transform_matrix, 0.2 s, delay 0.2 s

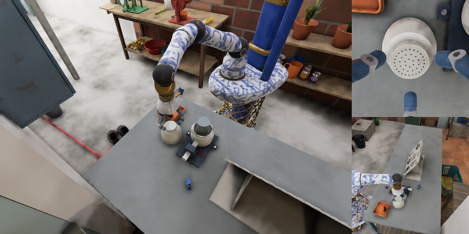R 613 192 113, -1 0 -100, 14 99 0, 65, tips 0 -40 147, 35 20 146, -35 20 146. Camera 809 649 716, -29 -58 -76, -86 50 -5
matrix: -0.990 0.138 -0.006 0.613 0.138 0.990 0.004 0.192 0.006 0.003 -1.000 0.113; gripper: 0.065; thumb: 0.000 -0.040 0.147; index: 0.035 0.020 0.146; middle: -0.035 0.020 0.146

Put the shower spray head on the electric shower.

matrix: -0.990 0.141 -0.001 0.612 0.141 0.990 0.002 0.192 0.001 0.002 -1.000 0.109; gripper: 0.067; thumb: 0.000 -0.042 0.147; index: 0.036 0.021 0.146; middle: -0.036 0.021 0.146
